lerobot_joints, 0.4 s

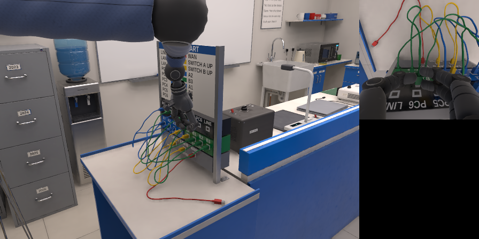R joints 87 44 -101 103 -65 -16 59, 824 -218 1042, 27 8 -96, 4 99 10, 6, tips 0 -16 159, 15 10 161, -15 14 161. Torso joints 908. Base. Camera 182 -1051 1464, 55 76 -34, 80 -59 -2
{"j1.pos": 86.9, "j2.pos": 43.8, "j3.pos": -100.8, "j4.pos": 102.7, "j5.pos": -65.1, "j6.pos": -16.1, "j7.pos": 59.4, "grip.pos": 4, "thumb_x.pos": 0.0, "thumb_y.pos": -16.4, "thumb_z.pos": 159.5, "index_x.pos": 15.2, "index_y.pos": 9.7, "index_z.pos": 161.5, "middle_x.pos": -15.2, "middle_y.pos": 14.4, "middle_z.pos": 160.9, "t1.pos": 908.3, "forward.pos": 0.0, "left.pos": 0.0, "turn_left.pos": 0.0}

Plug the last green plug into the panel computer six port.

{"j1.pos": 86.8, "j2.pos": 43.7, "j3.pos": -100.8, "j4.pos": 102.4, "j5.pos": -64.9, "j6.pos": -16.3, "j7.pos": 59.0, "grip.pos": 0, "thumb_x.pos": 0.0, "thumb_y.pos": -1.4, "thumb_z.pos": 150.5, "index_x.pos": 15.2, "index_y.pos": -4.3, "index_z.pos": 153.4, "middle_x.pos": -15.2, "middle_y.pos": 0.4, "middle_z.pos": 153.9, "t1.pos": 908.0, "forward.pos": 0.0, "left.pos": 0.0, "turn_left.pos": 0.0}
